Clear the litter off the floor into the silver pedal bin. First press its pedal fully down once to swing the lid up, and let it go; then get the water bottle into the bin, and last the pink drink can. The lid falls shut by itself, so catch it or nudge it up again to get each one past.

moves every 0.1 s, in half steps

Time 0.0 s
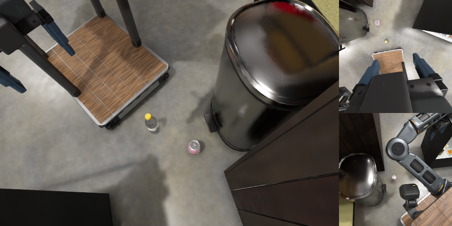C567 R436571305500600500428500431094e496537367

R498498502
R498502502
R500512502e500516500
R500518500e500524500
R500514500e500520500
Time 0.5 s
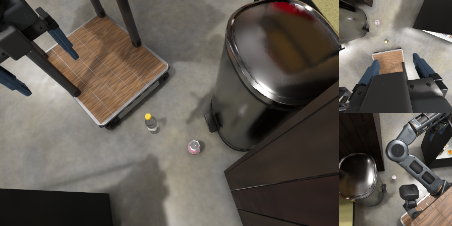C567 R436574305500600501428500431094e496539367

hold
R498498502
hold
hold
R498528498496502497472
R501560496491504494500
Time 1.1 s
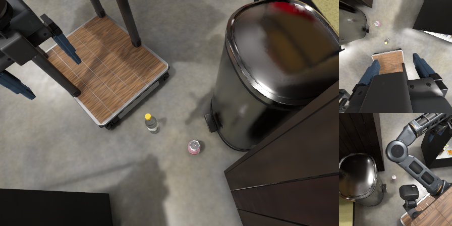C567 R436580304501600499427500432094e497541367

R505584495489502492500
R507598493490502490500e517538505
R511606496490500490500e509506518
R514606498489496492500e504484525
R518602501489492492500e501484518
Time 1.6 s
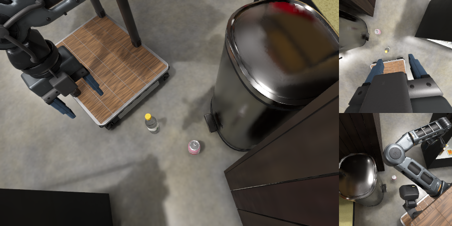C567 R439607303510599489428499431067e500546370

R520604503490490490500e501498506
R521604508491488490500e499502496
R521604510493486493500e502516488
R523602510493484491500e505530481
R522602514493482491500e500536474
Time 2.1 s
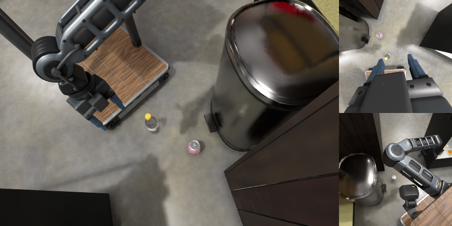C567 R446636305520597484437500422066e500549368

R522602516495480491500
R521602520495476491500
R520602524496474489500
R518602525496472489500
R516602527496470489500
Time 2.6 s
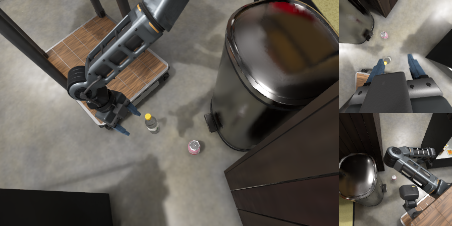C567 R452665310532594486458501409066e501566360

R513602531498470489500
R510600534498468487500
R506600538498466487500
R501598541498466486500
R495596542498466486500
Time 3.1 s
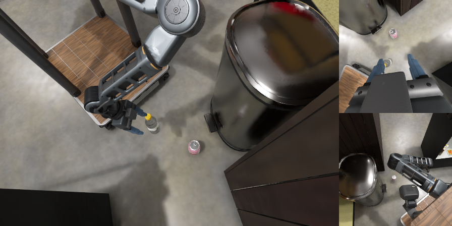C567 R454693320546589497487503401066e498591354

R490592545498466486500
R486590546499464484500e465606490
R480588547501466482500e459608493
R473586550503466482500e448594483
R467584553503468482500e443586480
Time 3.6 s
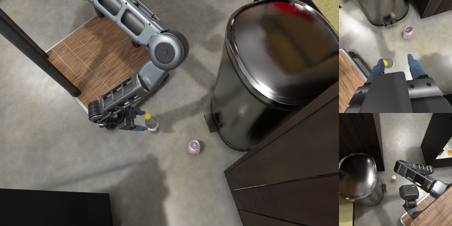C567 R449718333558581514520502402066e488618350

R463584552503470480500e437592489
R458580554503472480500e435596501
R461574552503474480500e434588507
R470564544505482485500e443570511
R484550534504488489500
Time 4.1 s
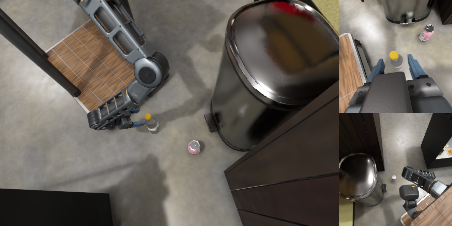C567 R440738346566569530541501409066e471642350

R493528519
hold
hold
hold
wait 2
R500494500
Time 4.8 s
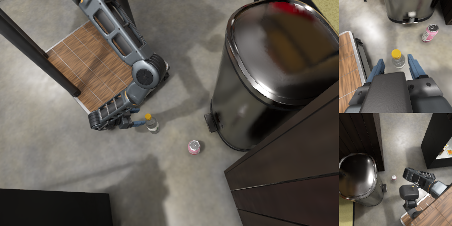C567 R440741347566568531543500410066e468645351

hold
hold
hold
R515510505
R531524511
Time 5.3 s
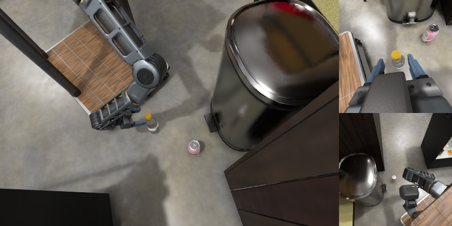C567 R442742348566568531543500410066e468644351

R540534517
R542536517500500500493
R540536517
R534532516500500500493
R528524515
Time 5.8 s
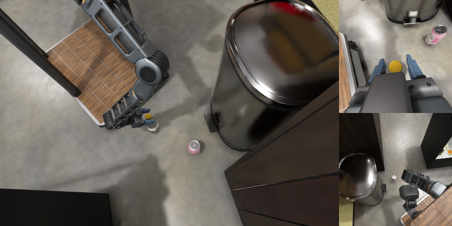C567 R452752352566568532543500410059e470646355

R520518512500500500493e506508515
R511510506
R502502502498500500493
R500496500
R500496500500500500493
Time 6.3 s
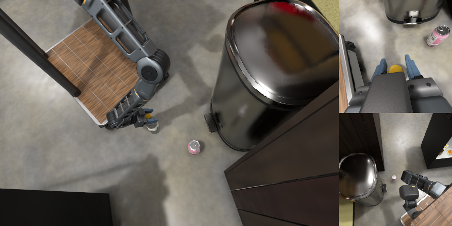C567 R454754353566568531543500410052e471647357

R500496500500500500493
R498496500500500500493
R498496500500500500493
R500498500500500500493
R500498500500500500493
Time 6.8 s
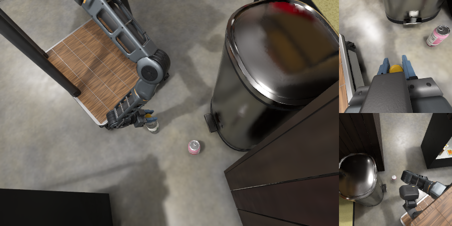C567 R454754353566568531543500410036e471647357

hold
hold
R504468499500498500493
R515440496500496500500
R546426494500490500500
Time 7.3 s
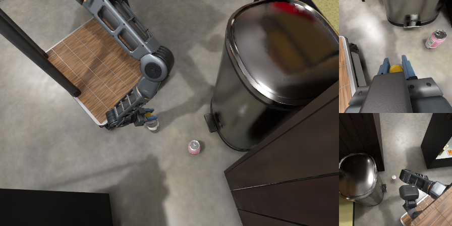C567 R456747352565569532544500410036e475643356

R573430490500486500500e565440521
R595444490500486498500
R605462494500488498500
R610474497500490498500e549464545
R610478499500492498500e543478556
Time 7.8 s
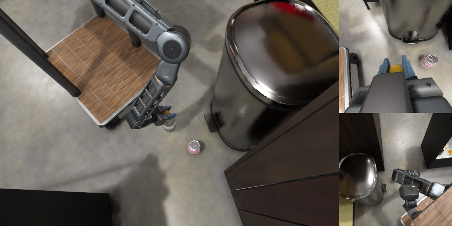C567 R483736350561568540555500416036e491629364

R611482501501496496500e534488561
R611482503503498494500e527490553
R612482507503500494500e523486543
R612482507503502494500e521490544
R612480509503504494500e518488538
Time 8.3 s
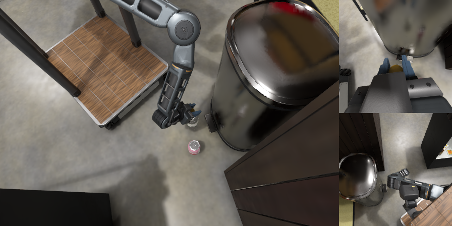C567 R514733352564564543556500417036e498625378

R604482512503506494500e516482523
R590482509503508494500e512482510
R568484508503506494500
R538488504
hold
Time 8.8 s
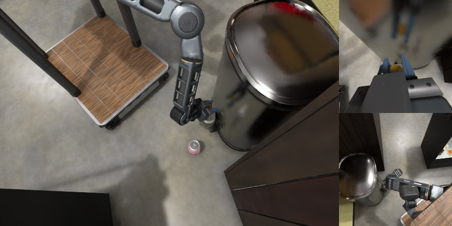C567 R532731353568560542552500415036e501622381

hold
hold
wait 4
R496494499
hold
hold
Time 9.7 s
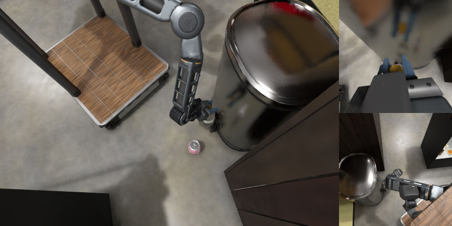C567 R531731353568560541552500415036e501622381

hold
R504506501
R508520501e489528506
R506526501500502500500e485540516
R502524500e486534512
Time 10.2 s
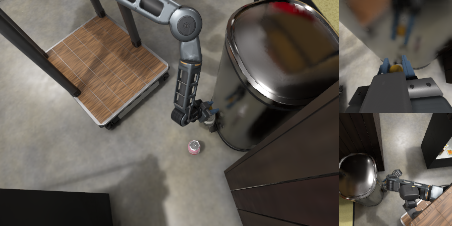C567 R533735354568560542552500415036e499627383

R500524500
R500524500
R500520500
R496522499
R494532499
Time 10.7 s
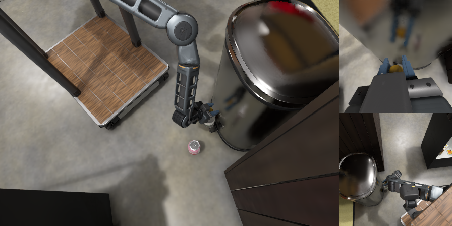C567 R534740354568560541552501414036e496632382

R494534501
R494532501
R496526501
R496522501
R498518502
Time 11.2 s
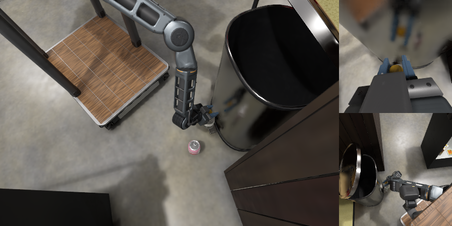C567 R533746353568560541552500414036e493636380

R498516502
R498516502
R498516502
R498514502
R498512502
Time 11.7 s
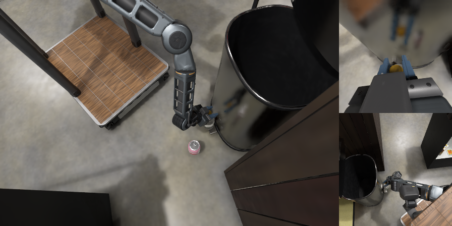C567 R533748353568560541551500414036e492637379

R499516504
R499516504
hold
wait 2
R499512506
R499504506e488504500
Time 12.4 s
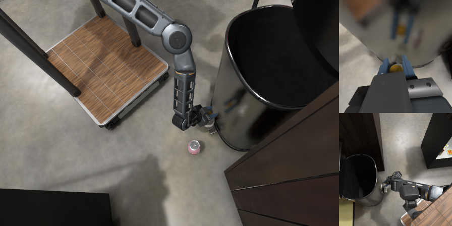C567 R533748353568561541551500414036e492637379

R501492504e488492498
R501476504e490478496
R500460502e496464497
R498448500e500456500
R500442500e504450501
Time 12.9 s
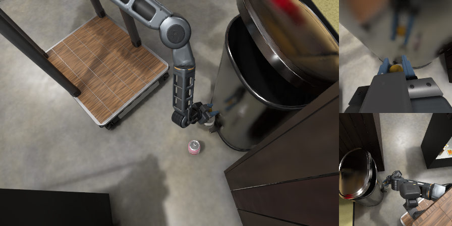C567 R533740354568561541551500414036e490630380

R500440500e506446501
R500446500e502452500
R498450500e500456500
R498450500e500456498
R498450500e500454498
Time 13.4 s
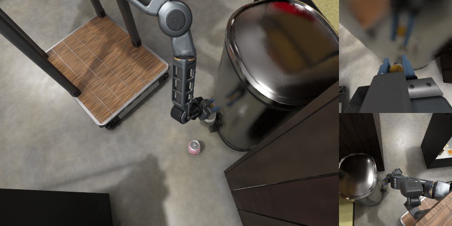C567 R533728354568560541551500414036e491617380

R498450500e500456498
R500454500e498458500
R500452500e498458500
R498450500e500456500
R498448500e502454500
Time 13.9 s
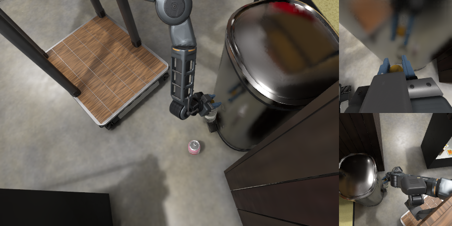C567 R533715354568561541551500414036e491605380

R498452500e500458498
R498452500e500458498
R498454500e498460498
R500452500e498458498
R498450500e500454498
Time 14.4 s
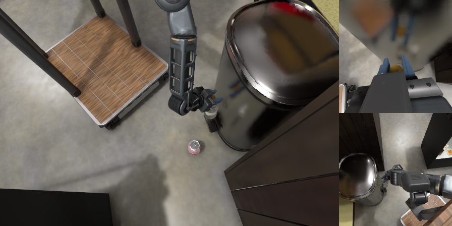C567 R533703354568560541551500414036e491594380

R498450500e500456500
R498450500e500456500
R500450502e500456500
R500450500e500456498
R498452500e500458498
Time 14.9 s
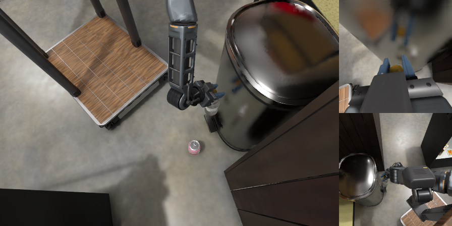C567 R533691354568560541551500414036e491582380

R498454500e500460498
R498454500e500460500
R498456500e498462498
R498462500e493466495
R498472500e491476494
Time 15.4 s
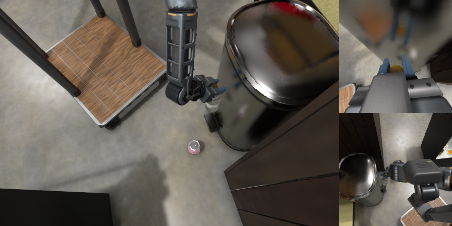C567 R533682354568560541551500414036e491571380

R498480500e494488497
Re500496500
hold
hold
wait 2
R497484481497494504500
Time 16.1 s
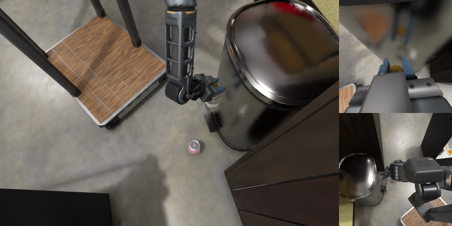C567 R533681354568560541551500414036e490570379

R499474461495488507500
R503466446492482509500
R508462441492480509500
R514458431490478510500
R520456428490478512500
